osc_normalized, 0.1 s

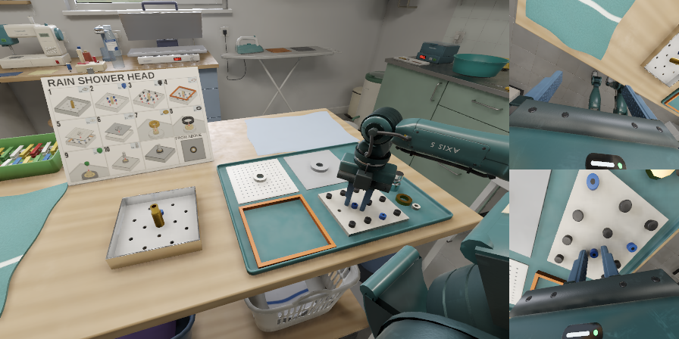R 315 -499 30, 0 -1 -100, -90 -43 0, 25. L 481 244 253, 0 0 -100, 0 -100 0, 110. Base. Head -35 36. Camera 102 -50 443, 67 -46 -59, -57 -82 0

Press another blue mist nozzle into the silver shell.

[0.000, 0.000, 0.000, 0.000, 0.000, 0.000, 0.99, 0.000, 0.000, 0.000, 0.000, 0.000, 0.000, -1.00, 0.000, 0.000, 0.000, 0.000, 0.000]
